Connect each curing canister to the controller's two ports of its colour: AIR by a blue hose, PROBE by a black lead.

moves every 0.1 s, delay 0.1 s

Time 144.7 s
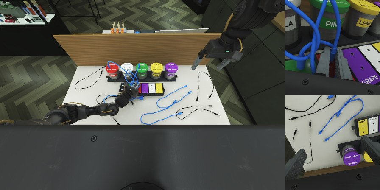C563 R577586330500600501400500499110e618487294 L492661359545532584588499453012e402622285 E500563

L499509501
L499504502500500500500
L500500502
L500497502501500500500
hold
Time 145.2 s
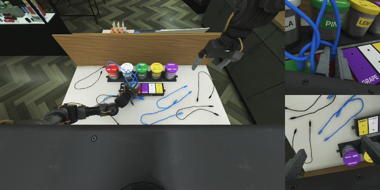C563 R577586330500600500400500499110e618486292 L492661358544533583588499453012e401622283 E500563

hold
hold
L500499499500500500500
hold
hold
hold
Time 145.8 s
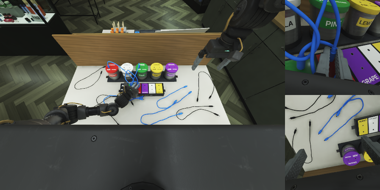C563 R577586330500600500400500499110e618486292 L492661357544533583588499453012e401622283 E500563

hold
hold
hold
hold
L500499499500500500516
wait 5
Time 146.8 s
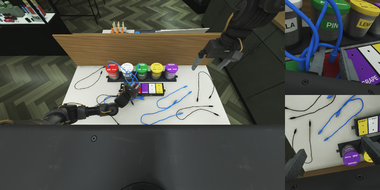C563 R577586330500600500400500499110e618487292 L491660358544532584589499454027e402622283 E500563

hold
hold
R500500500500500500460 L501502498
R500500500500500500460 L499497494501501500500
R501501500500500500460 L494491488
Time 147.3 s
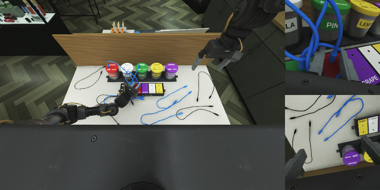C563 R577586330500600500400500499101e618486292 L491660358544532584589499454027e401622283 E500563

R501500500500500500460 L486484477
R500500499500500500460 L477478469
R499499499500500500462 L465476466498501500500
L456475470497501500500
L449475478495502501500
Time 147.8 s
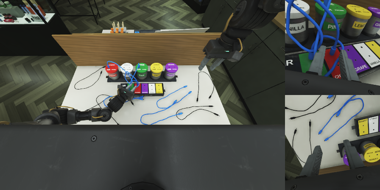C563 R577586330500600500400500499029e618487292 L480650345545533583588499453028e384617275 E500563

L446476486494502501500
L445476494494500502500e447447493
L444476498494499503500e452442493
L443476501494498505500e457440490
L442477504494496506500e462441486
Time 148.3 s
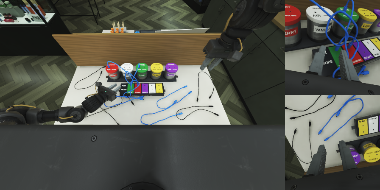C563 R577586330500600500400500499027e618486292 L453637340544543579588497452028e359590269 E500563

L443476507495494506500e469445483
L442475509496492507500e475447483
L443474511496491508500e481452483
L445475512496490508500
L445473514496488508500
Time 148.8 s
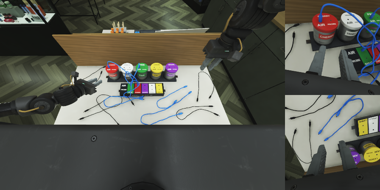C563 R577586330500600500400500499027e618487292 L424625344528553580593505464028e347565260 E500563

L447473515497487508500
L451474515498487508500
L457477513498488508500
L470484509498491506500
L481490506499494504500
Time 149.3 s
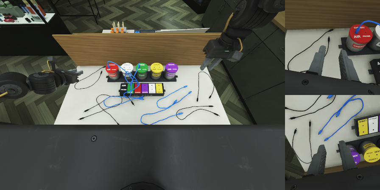C563 R577586330500600500400500499027e618486292 L399612350504559581597516484028e344555257 E500563

L492496503
hold
L500500500
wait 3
R501500500501500501500
R502500501501499502500
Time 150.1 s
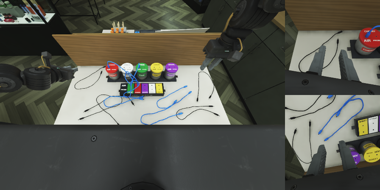C563 R577586330500600500400500499027e618487292 L396610352500559580597518487028e344554257 E500563

R503501502501498503500
R504501504502498505500
R506502505503497506500
R507502506504496507500e519509488
R508502507505496508500e521510486
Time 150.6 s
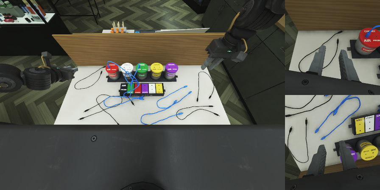C563 R579587332492600503400492495027e625490288 L396610352500559580597518487028e344554257 E500563

R509502508506495510500e526514483
R511503509508494511500e529518480
R513505510509494511500e531522478
R514505510511494511500e531526476
R514506511512494512500e532530474
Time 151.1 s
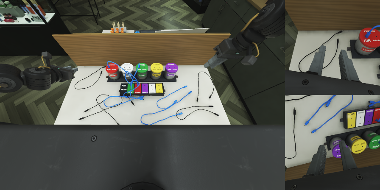C563 R584588336474595514404476484027e640500278 L396610352500559580597518487028e344554257 E500563

R515506512514495512500e531534472
R516508512516495512500e531539470
R517509511518495511500e529543468
R518511511519496510500e527548467
R518513511520497509500e523552467
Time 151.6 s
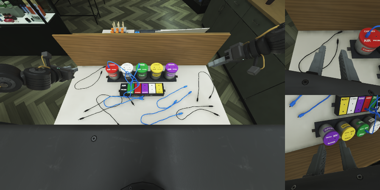C563 R592592342453581535413464466027e655520263 L396610352500559580597518487028e344554257 E500563

R517515511521498508500e519556467
R516517510522500507500e515561465
R515519509522502506500e510564466
R514523509523503505500
R513527509522505503500e498569468
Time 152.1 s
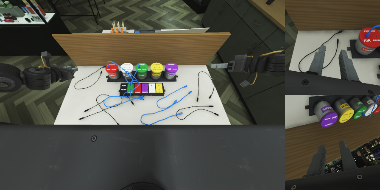C563 R600601348443556560418468452027e662551246 L396610352500559580597518487028e344554257 E500563

R512533508519509500500e491570472
R511540508514514498500e485571475
R511552505506519497500e478571478
R511563502497523496500e473568483
R509569496489525496500e470561489
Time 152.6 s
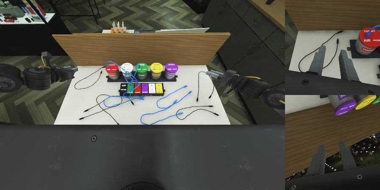C563 R606622351460540583408480465027e653586235 L396610352500559580597518487028e344554257 E500563

R505569490484525496500e470552495
R501562484481523495500e472543499
R497555480480520494500e473538502
R494549477481519494500e472536504
R492542476482517493500e472532506
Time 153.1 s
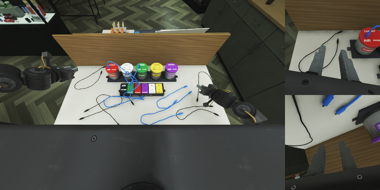C563 R607654345497565576402485509027e638609234 L396610352500559580597518487028e344554257 E500563

R489537475483516493500e471530508
R488528477484514493500e471528509
R487522479485513492500e469527511
R487514483487513492500e467526513
R488508489489514493500
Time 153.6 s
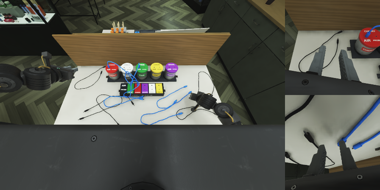C563 R602669333524582552407504536027e623623238 L396610352500559580597518487028e344554257 E500563

R490502496491515495500
R492497504493516498500
R495494511495517502500e461519520
R498493515496517505500e465515522
R500494516497516507500e470511521
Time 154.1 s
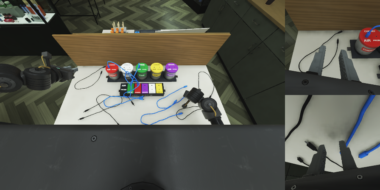C563 R597669334538587533420513559027e604634247 L396610352500559580597518487028e344554257 E500563

R501495517499515509500e473508520
R502496515500513509500e478505517
R502498513500511508500e482503515
R501498510500509507500e485502512
R500499507500506506500e489502509
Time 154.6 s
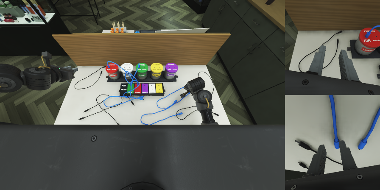C563 R598667342530593522435503576027e592637256 L396610352500559580597518487028e344554257 E500563

R500500504500504504500e493501505
R500500502e497500503
R500499501
hold
hold
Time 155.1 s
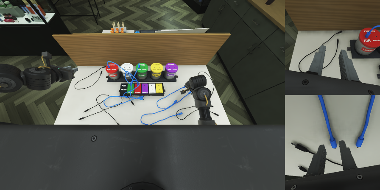C563 R598667343527594521438500579027e590637258 L396610352500559580597518487028e344554257 E500563

R502504502
R504509503500501501500
R505514504
R505515504
R504513503
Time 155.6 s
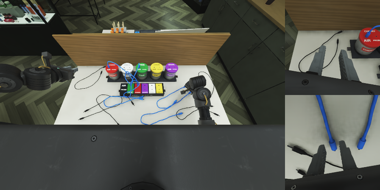C563 R599672345526594520439500579027e590637258 L396610352500559580597518487028e344554257 E500563

R503510503
R502507501
R501504501
hold
hold
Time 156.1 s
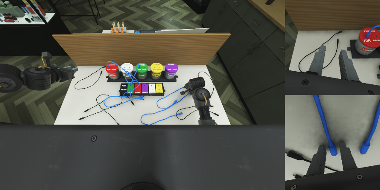C563 R600675346526594520439500579027e591637258 L396610352500559580597518487028e344554257 E500563

hold
R500500500500500500473
hold
hold
hold
hold
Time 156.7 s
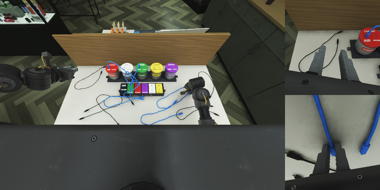C563 R600675346526594520439500579012e591637258 L396610352500559580597518487028e344554257 E500563

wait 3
R500491499
R498481498500501500500
R492467494502504502500
R486459490504509503500
R479454485507515506500
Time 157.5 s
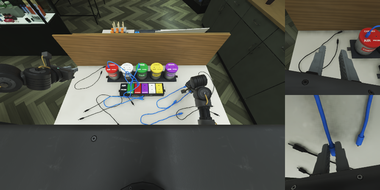C563 R597663343525594522444496583012e589637258 L396610352500559580597518487028e344554257 E500563

R473455484510521508500
R469461484513524512500
R468468485515525514500
R468474486516526516500e485506486
R468477488517526518500
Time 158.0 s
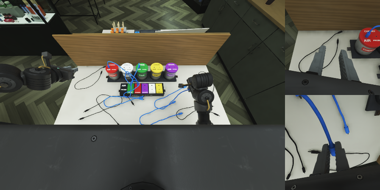C563 R582644335517592535485468593012e584639254 L396610352500559580597518487028e344554257 E500563

R468481491517525520500
R469484492517524521500
R469488493517523523500
R470490494517523524500
R471493496516521525500
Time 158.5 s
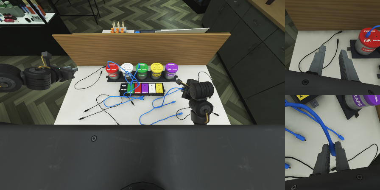C563 R567637331503582557539447575012e575641241 L396610352500559580597518487028e344554257 E500563

R471496498516520527500
R471498500516519528500
R472500503516517529500
R472504507516515530500
R473509510516513530500
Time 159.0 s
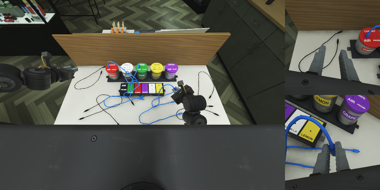C563 R552636332488561578582462542012e565640221 L396610352500559580597518487028e345554257 E500563

R473515517515511529500e515495479
R474520524514509528500
R475525532511506522500e491502507
R479528538508504516500e467503517
R483529540505502511500e460503526
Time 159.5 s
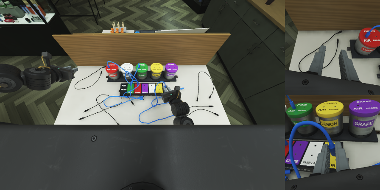C563 R539646345480536591597494524012e562639219 L396610352500559580597518487028e344554257 E500563

R487527538503501507500e472502529
R492520529
R496513519
R499506508500500500500
hold
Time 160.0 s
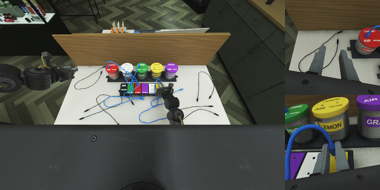C563 R535655358478532592597500523012e554640230 L396610351500559580597518487028e344554257 E500563

R500500500
hold
hold
R501501500504500501500
R500502500508500502500
R500503500510500503500
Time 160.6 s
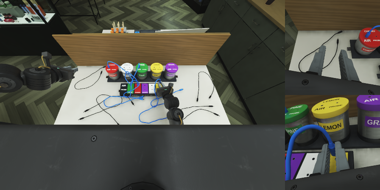C563 R535656358478529593597500523012e555640229 L396610352500559580597518487028e344554257 E500563

R500503501510500502500
R500505501507500501500
R500506500
R500506500
R500506500
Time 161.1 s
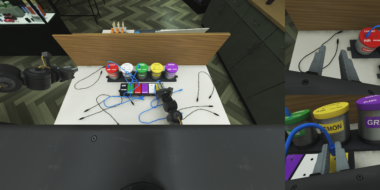C563 R535658358477517596597500523012e556640229 L396610352500559580597518487028e344554257 E500563

R500505500
R501505500
hold
hold
hold
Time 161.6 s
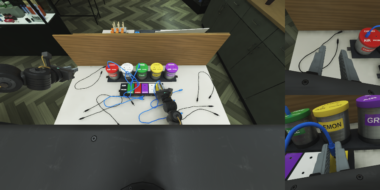C563 R535659359477516596597500523012e556640229 L396610352500559581597518487028e344554257 E500563

R500507500
R500509500
R500511500
R500512501497500500500
hold
hold
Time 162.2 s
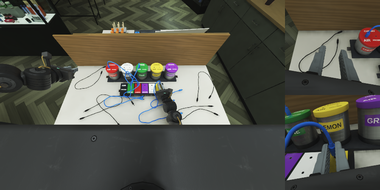C563 R535659359477514596597499523012e556641230 L396610352500559581597518487028e344554258 E500563

R500505501
R500498501
R500497501492500499500 L500500502
R501496501491500498500
R500497500490500498500
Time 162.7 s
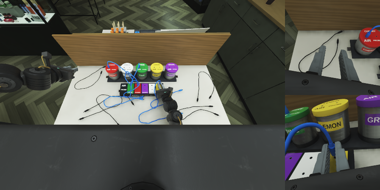C563 R535658358478523595597500523012e555640229 L396610351500559580597518487028e344554257 E500563

R500499500490500498500
R500501500493500499500
hold
R500502500
R500503500
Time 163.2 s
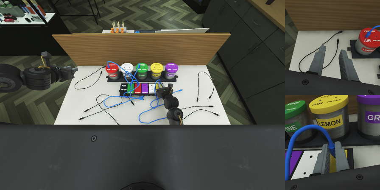C563 R535659358478533592597500523012e554640230 L396610351500559580597518487028e344554257 E500563

R500504500
R500505500
hold
hold
hold
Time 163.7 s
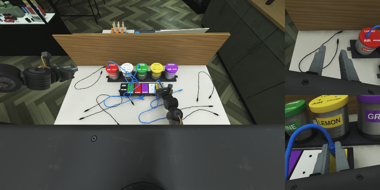C563 R535659359478531592597500523012e554640231 L396610352500559581597518487028e344554257 E500563

R500506500
R500508500
R500509500
R500510500
hold
hold
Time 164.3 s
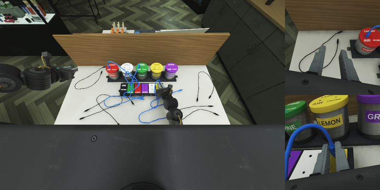C563 R535660359478530593597500523012e555640231 L396610352500559581597518487028e344554258 E500563

R500503500
R500496500
R501494500
R501494499
hold
R500500498
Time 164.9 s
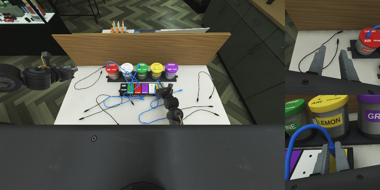C563 R535658358478533592597500523012e554640230 L396610351500559580597518487028e344554257 E500563

R500503500
R500505501
R500505500
R500505499
hold
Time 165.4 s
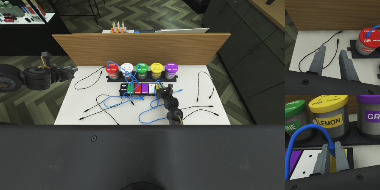C563 R535659358478532592597500523012e554640230 L396610352500559580597518487028e344554257 E500563

hold
hold
R500506499
R500508499
R500509499
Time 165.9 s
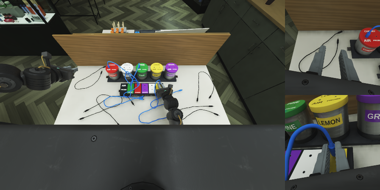C563 R535660359478531593597500523012e554640230 L396610352500559581597518487028e344554257 E500563

R500510500
hold
hold
hold
R501511500
R501512499496500499500
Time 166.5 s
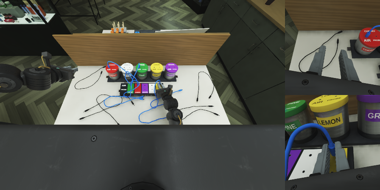C563 R535660359478530593597500523012e554640231 L396610352500559581597518487028e344554258 E500563

R501514500495500499500
R501516500
R501517499
R501519499
R501520500494500499500
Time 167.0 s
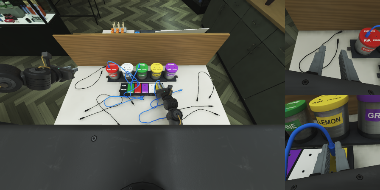C563 R535660359478529593597500523012e554640231 L396610352500559581597518487028e345554258 E500563

R501522500
R501523500
R501523500493500499500
R501523499
R501525499
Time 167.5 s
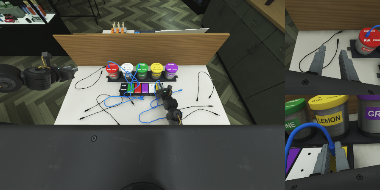C563 R535661360478529593597500523012e554640232 L396610352500559581597518487028e345554258 E500563

R501502503499500500500
hold
hold
hold
hold
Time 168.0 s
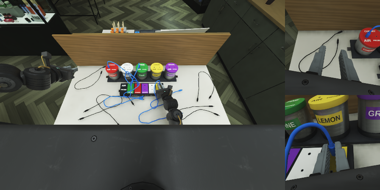C563 R535661359478530593597500523012e554640231 L396610352500559581597518487028e344554257 E500563

hold
R501500503
R501499503
hold
hold
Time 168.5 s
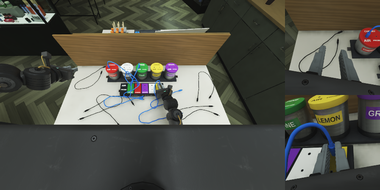C563 R535661359478531593597500523012e554640230 L396610352500559581597518487028e344554257 E500563

R501498502
hold
hold
hold
R500500500500500500500
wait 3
R500500500500500500516
hold
hold
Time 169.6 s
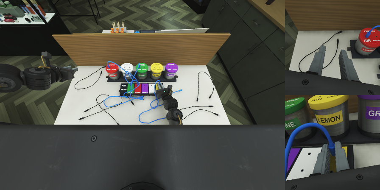C563 R535661358478531592597500523012e554640230 L396610352500559580597518487028e344554257 E500563

hold
hold
hold
R502492496501500500500
R504484491
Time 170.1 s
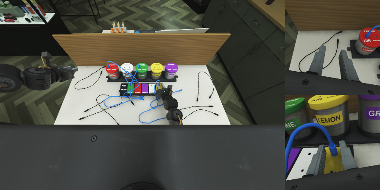C563 R535660358478531593597500523028e554640230 L396610352500559580597518487028e344554257 E500563

R505476483501501500500
R505472479
R504474480e495496481
R504480485e494497486
R502490492e495498493
